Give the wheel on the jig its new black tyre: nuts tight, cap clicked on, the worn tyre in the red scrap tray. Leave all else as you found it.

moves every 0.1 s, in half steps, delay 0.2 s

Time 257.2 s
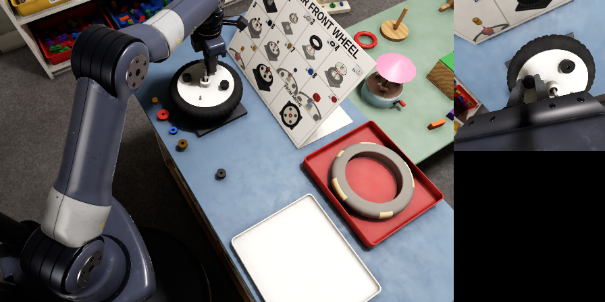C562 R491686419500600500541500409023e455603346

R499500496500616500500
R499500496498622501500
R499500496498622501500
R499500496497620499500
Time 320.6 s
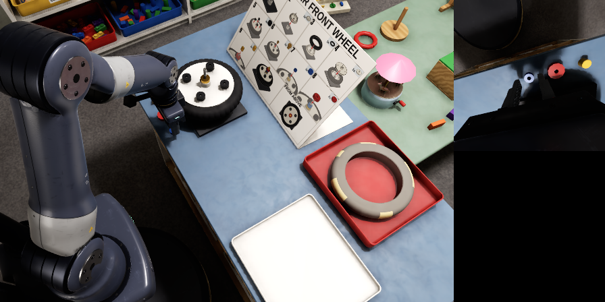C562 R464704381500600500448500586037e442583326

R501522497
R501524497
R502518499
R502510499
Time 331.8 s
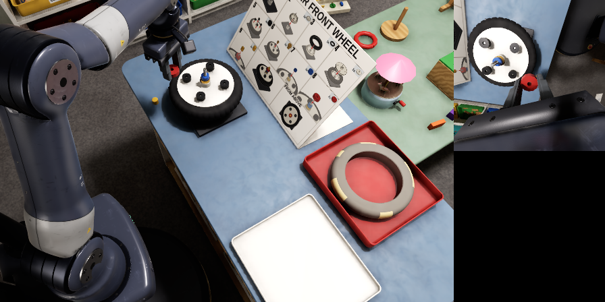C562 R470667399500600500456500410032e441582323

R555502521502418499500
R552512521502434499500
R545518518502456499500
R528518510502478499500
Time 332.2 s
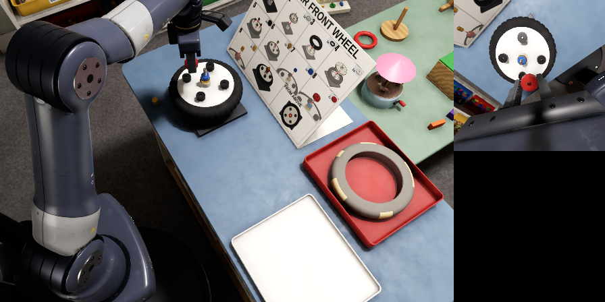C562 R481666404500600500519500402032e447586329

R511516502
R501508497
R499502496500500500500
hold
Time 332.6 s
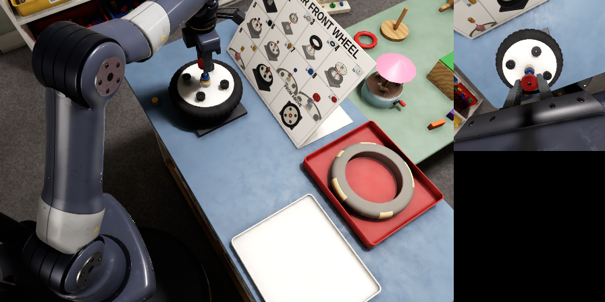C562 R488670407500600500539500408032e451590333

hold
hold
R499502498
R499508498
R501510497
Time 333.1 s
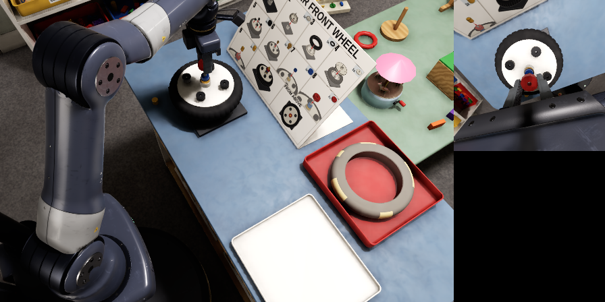C562 R488671407500600500539500408032e451590333

R501508497
R499508496
R498510497
R499510498
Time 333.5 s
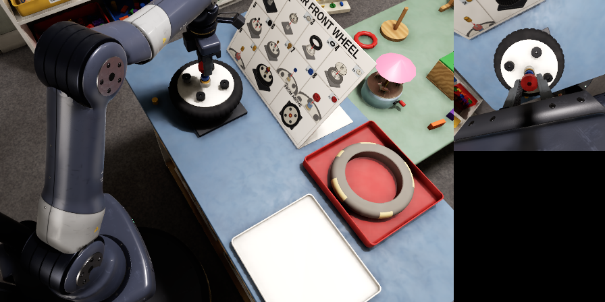C562 R488673407500600500539500408032e451590334

R501510497
R501510497
R501508497
R499508498
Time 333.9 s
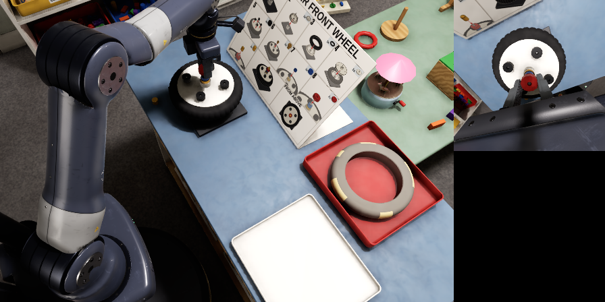C562 R488676407500600500539500408032e451591334

R501508497
hold
hold
R501500497500548500500
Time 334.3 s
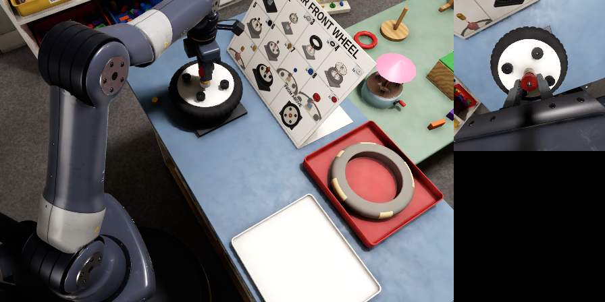C562 R488678407500600500539500408032e451591335

R501500497500598500500
R501500497500618500500
R501500497500620500500
R501500497498618501500
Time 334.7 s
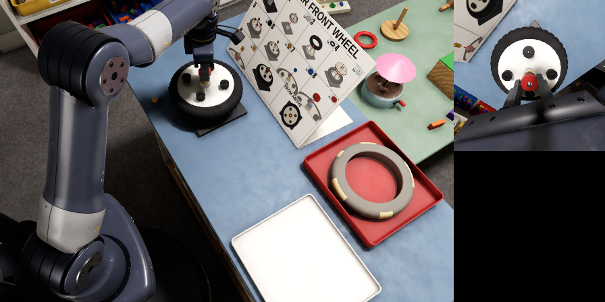C562 R488678407500600500493500400032e451591335

R501500497498618501500
R501500497498616501500
R501500497498618501500
R501500497498620501500
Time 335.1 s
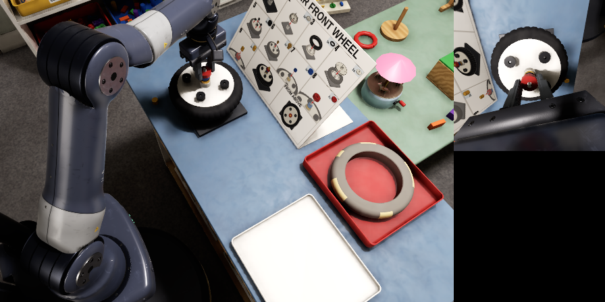C562 R488678406500600501419501442032e451591335

R501500497498620501500
R501500497498618501500
R502500499498620501500
R502500499498620501500
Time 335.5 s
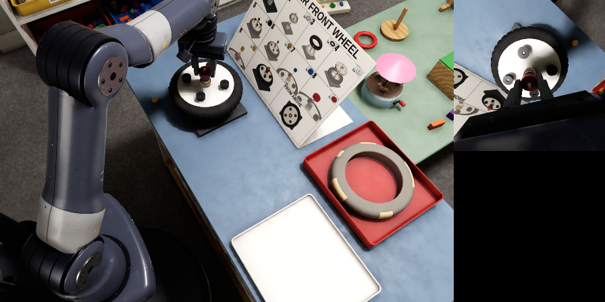C562 R488678406501600501403500526032e451591334

R502500499498618501500
R502500499500620500500
R503500498500620500500
R502500496498618501500
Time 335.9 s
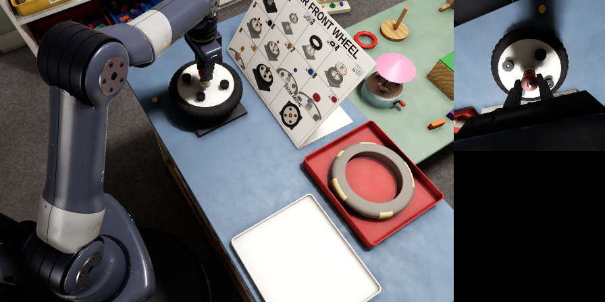C562 R488678407500600500460500592032e451591335

R502500496497616499500
R502500496497620499500
R502500496497618499500
R502500496497618499500
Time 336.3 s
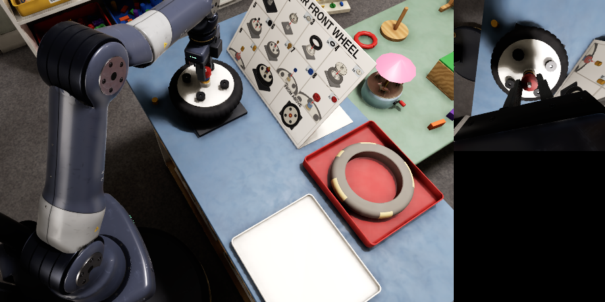C562 R488678407500600501545499589032e451591335

R502500496498620501500
R502500496498618501500
R502500496498612501510
R502500496498570501500
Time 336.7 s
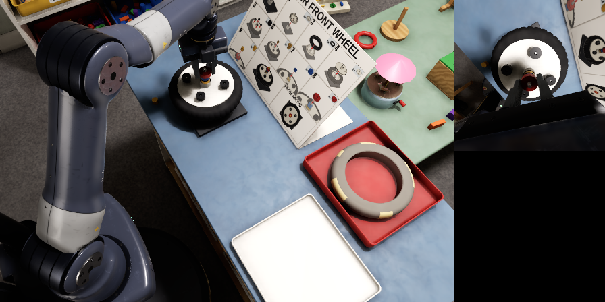C562 R488678407501600501598499521032e451591335

hold
hold
R498498497500492500500
R498498497500450500500
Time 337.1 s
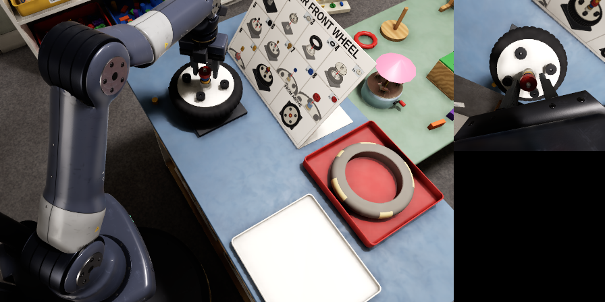C562 R488678406500600501598500479042e451591335

R499496498501406502500
R499498498501384502500
R501498497500382500500
R501498497502380499500
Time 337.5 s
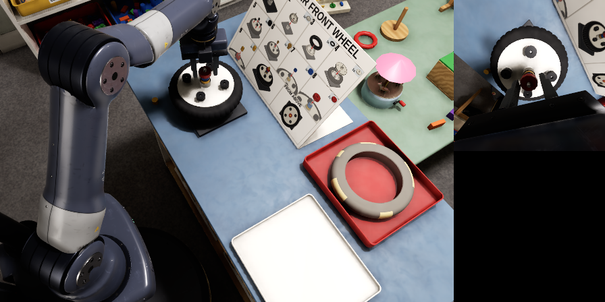C562 R488678407500600500597500525042e451591335

R499498498503380501500
R499498498501382502500
R501498497500382500500
R501498497502382499500
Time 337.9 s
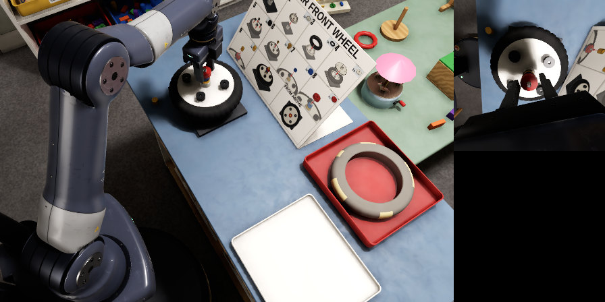C562 R488678407500600501541500591042e451591335

R501498497503380501500
R498498497500380500500
R501498497500382500500
R499498498500380500500
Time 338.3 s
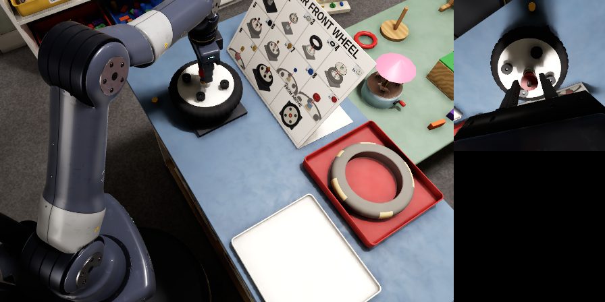C562 R488678407500600501455499589042e451591335

R501498497501382502500
R499498498503380501500
R501498497502378499500
R501498497502384499500
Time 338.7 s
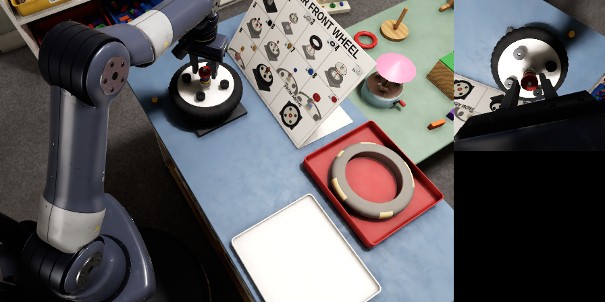C562 R488678407500600500406500533042e452591335

R501498497500382500500
R501498497500382500500
R498498497500382500500
R498498497503382501500
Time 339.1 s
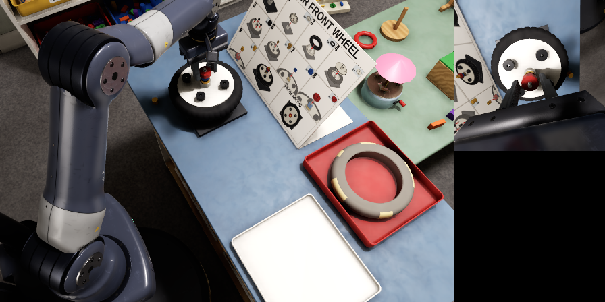C562 R488678407500600500422500437042e452591335

R501498497503380501500
R501498497500380500500
R501498497500390500460
R499498498503432501460
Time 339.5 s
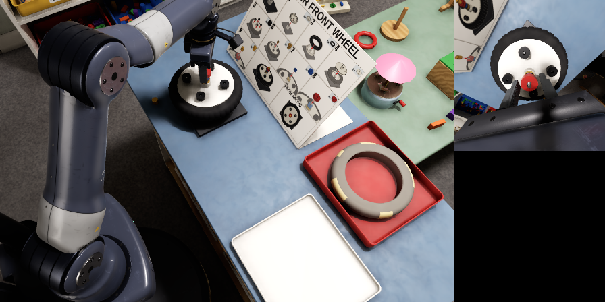C562 R488678406500600500500500400042e451591335

R501498497502476499460
R501498497500496500466
R501498497500508500500
R501498497500550500500
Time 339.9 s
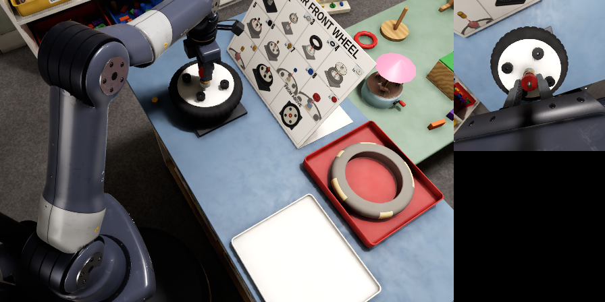C562 R488678407500600501541500409032e451591335

R501498497500594500500
R501498497497616499500
R501498497497620499500
R501498497497616499500
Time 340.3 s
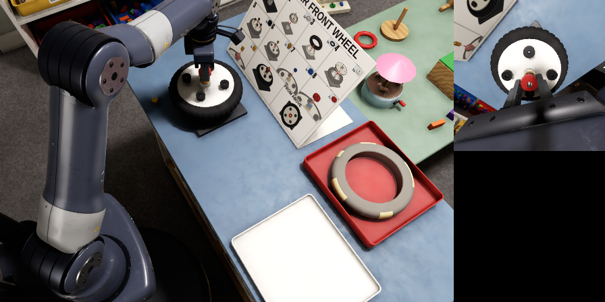C562 R488678407500600501495501400032e451591335

R501498497497618499500
R501498497498618501500
R501498497498618501500
R501498497498620501500
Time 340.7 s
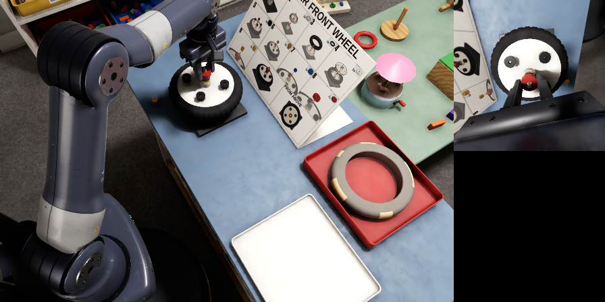C562 R488678406500600501419501441032e451591335

R501498497498618501500
R501498497498618501500
R502498499498622501500
R502498499498620501500
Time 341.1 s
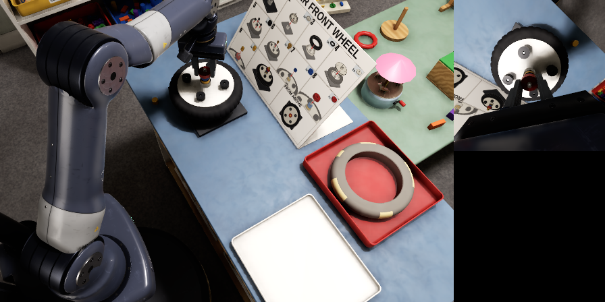C562 R488678406501600501403500525032e451591335

R502498499500618500500
R502498499500620500500
R503498498500620500500
R503498498500618500500
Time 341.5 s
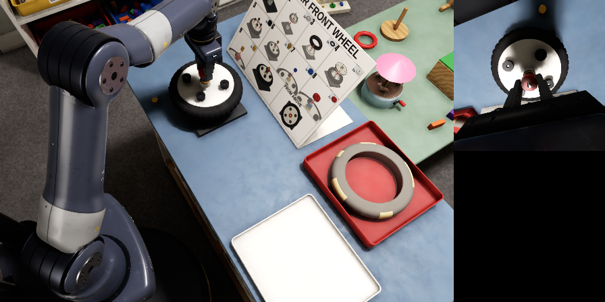C562 R488678407500600500459500591032e451591335

R502498496500620500500
R502498496499618498500
R502498496497618499500
R502498496497622499500
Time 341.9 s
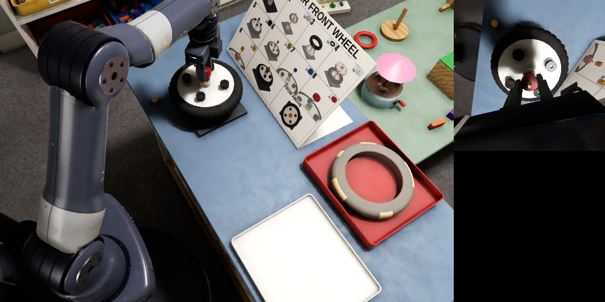C562 R488678407500600501545499590032e451591335

R502498496497622499500
R502498496497618499500
R502498496498610501511
R502498496498568501500
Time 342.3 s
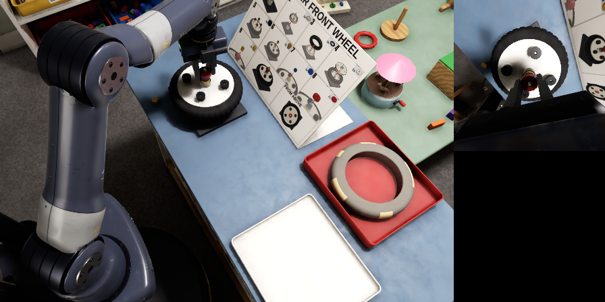C562 R488678407500600501598500521032e451591335

R501498497498526501500
hold
R498498497
hold
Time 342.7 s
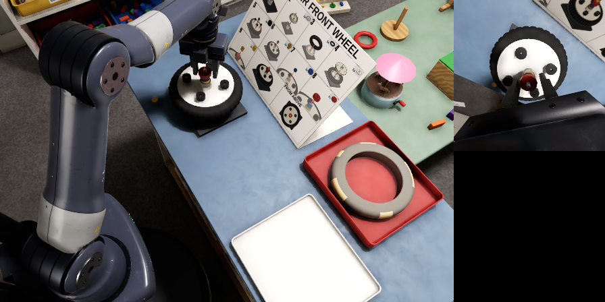C562 R488678406500600500598500479043e452591335

hold
hold
R501498497500450500500
R501498497502400499500
R499498498503382501500
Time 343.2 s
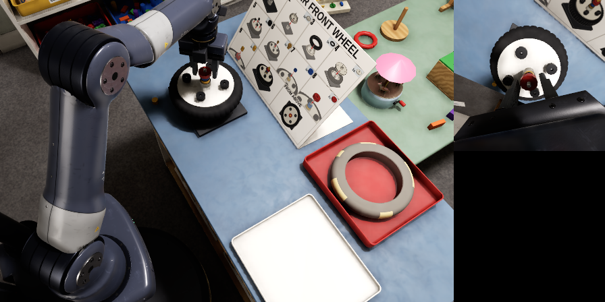C562 R488678406500600500598500479043e452591335

R499498498501384502500
R501498497500382500500
R501498497502380499500
R499498498503380501500
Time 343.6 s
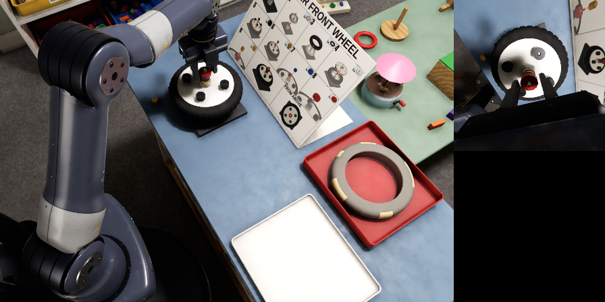C562 R488678407500600500583500555043e452591335

R499498498501382502500
R501498497500380500500
R501498497500380500500
R501498497500382500500
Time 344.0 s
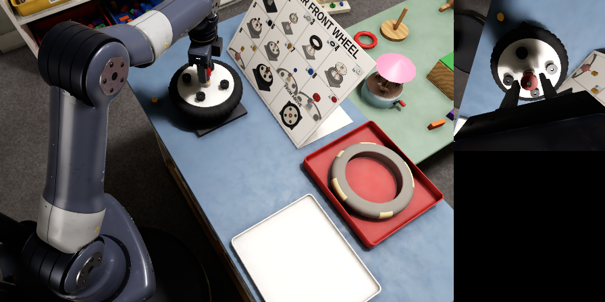C562 R488678407500600501520499598043e451591335

R501498497503382501500
R499498498503380501500
R499498498500382500500
R499500498500380500500
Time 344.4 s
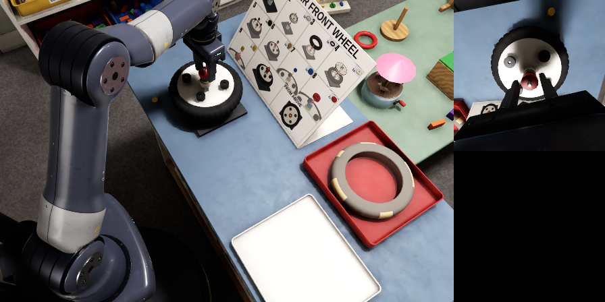C562 R488678407500600500428500569043e452591335

R501498497503382501500
R499498496503380501500
R499498496502380499500
R501498497500380500500
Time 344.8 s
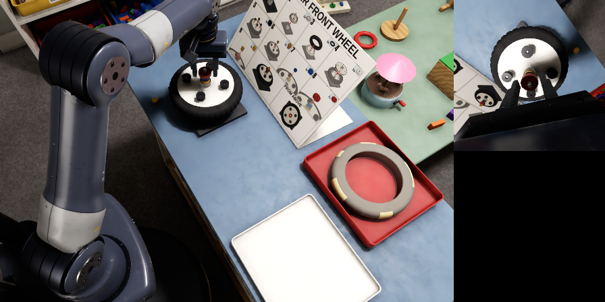C562 R488678407500600500401500489043e452591335

R501498497500382500500
R501498497502378499500
R499498498502380499500
R499498498500380500500
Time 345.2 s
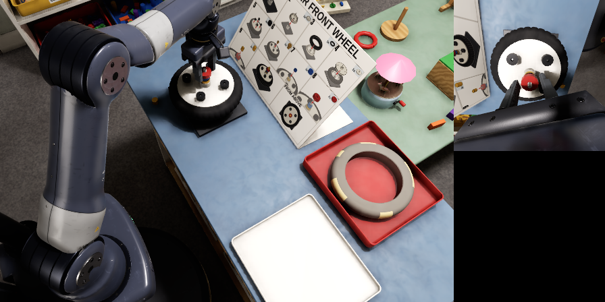C562 R488678406500600500438500422043e452591335

R499500498501388502460
R501498497501432502460
R501498497502476499460
R501498497502496499466
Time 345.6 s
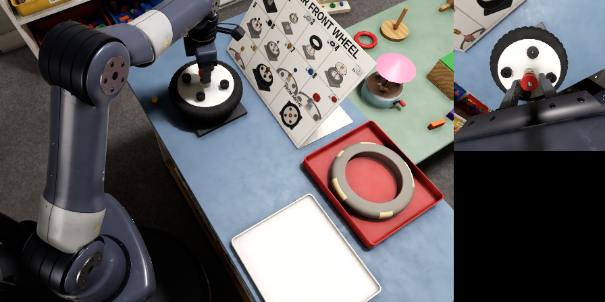C562 R488678407500600500531500405043e452591335

R501498497500510500500
R501498497500550500500
R501498497500594500500
R501498497500616500500
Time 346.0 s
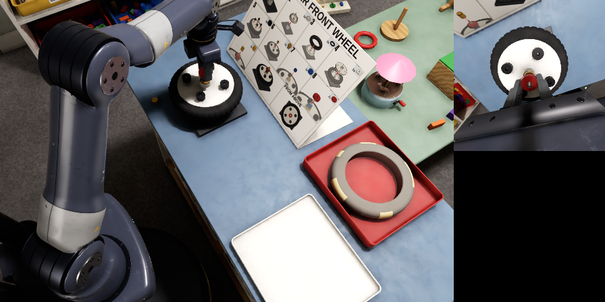C562 R488678407500600500540500409032e451591335

R501498497498620501500
R501498497498618501500
R501498497498618501500
R501498497498618501500
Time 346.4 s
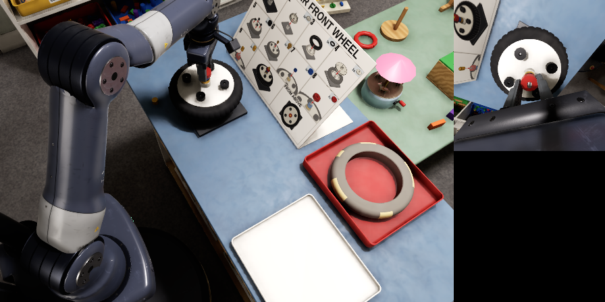C562 R488678407500600501462501407032e451591335

R501498497498620501500
R501498497498620501500
R501498497498618501500
R502498499498620501500
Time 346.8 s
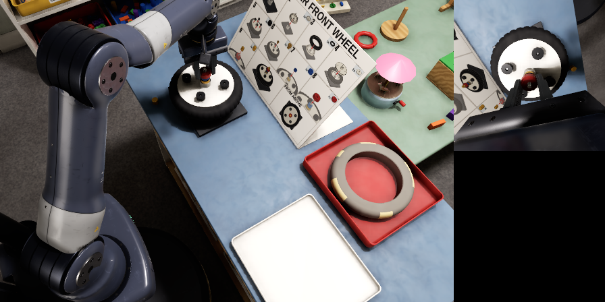C562 R488678406500600501408501461032e451591335

R502498499498620501500
R502498499500620500500
R502498499500618500500
R503498498500622500500
